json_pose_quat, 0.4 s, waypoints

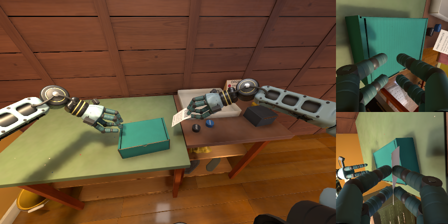R 491 -205 187, 32 76 -56, -20 -52 -83, 0, tips 19 -8 131, 19 8 131, -19 9 131, -19 -6 131. L 516 121 147, 0 -67 -75, 0 -75 67, 12, tips 19 14 131, 19 -14 131, -19 -14 131, -19 14 131. Base. Head -13 40. Camera 136 -20 510, 74 -17 -65, -22 -97 0
{"right": {"position": [0.491, -0.205, 0.187], "rotation": [0.460, -0.867, 0.168, -0.097], "gripper": 0.000, "thumb": [0.019, -0.008, 0.131], "index": [0.019, 0.008, 0.131], "middle": [-0.019, 0.009, 0.131], "ring": [-0.019, -0.006, 0.131]}, "left": {"position": [0.516, 0.121, 0.147], "rotation": [0.357, 0.934, 0.000, 0.002], "gripper": 0.012, "thumb": [0.019, 0.014, 0.131], "index": [0.019, -0.014, 0.131], "middle": [-0.019, -0.014, 0.131], "ring": [-0.019, 0.014, 0.131]}, "base": [0.000, 0.000, 0.000], "head": [-0.224, 0.699]}

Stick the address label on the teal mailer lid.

{"right": {"position": [0.512, -0.045, 0.192], "rotation": [0.463, -0.886, 0.012, -0.006], "gripper": 0.001, "index": [0.019, 0.007, 0.130], "ring": [-0.019, -0.004, 0.131]}}
